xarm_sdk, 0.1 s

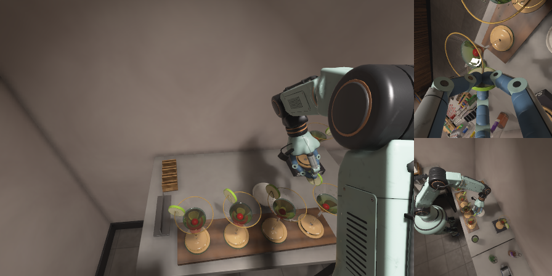R 412 -169 253, -46 -37 -81, 88 -9 -46, 4, tips 0 -9 146, 6 1 145, -12 7 147. Base. Camera 53 204 751, 75 -6 -66, -8 -100 0
arm.set_servo_cartesian([412.5, -169.0, 253.4, -150.2, 21.5, 96.1])
arm.set_gripper_position(22)
arm.move_thumb(0.0, -9.3, 145.6)
arm.move_index(6.4, 1.5, 145.4)
arm.move_middle(-11.9, 6.5, 147.1)
base.move(0.0, 0.0, 0.0)

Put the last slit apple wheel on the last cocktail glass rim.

arm.set_servo_cartesian([409.0, -171.1, 246.7, -149.8, 21.8, 95.9])
arm.set_gripper_position(0)
arm.move_thumb(0.0, -5.0, 143.2)
arm.move_index(-0.7, -0.8, 141.7)
arm.move_middle(-2.2, 1.4, 142.1)
